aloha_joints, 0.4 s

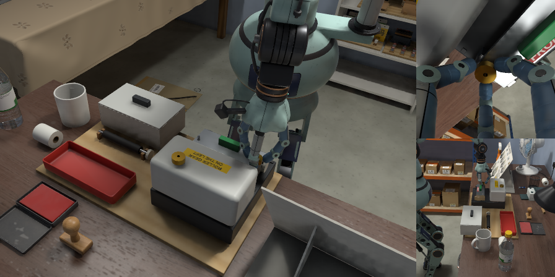R joints -4 28 119 -6 19 -167, 424 25 119, 9 -2 -100, -99 6 -9, 26, tips 0 -21 147, 19 9 146, -18 10 146. Torso joints 273. Base. Camera 997 74 648, -73 -20 -65, -30 95 5
[-0.070, 0.491, 2.085, -0.103, 0.340, -2.921, 0.18, 0.000, -0.021, 0.147, 0.019, 0.009, 0.146, -0.018, 0.010, 0.146, 0.273, 0.000, 0.000, 0.000]

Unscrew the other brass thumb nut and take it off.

[-0.066, 0.484, 2.087, -0.085, 0.342, -2.738, 0.20, 0.000, -0.022, 0.147, 0.020, 0.010, 0.146, -0.019, 0.011, 0.146, 0.273, 0.000, 0.000, 0.000]
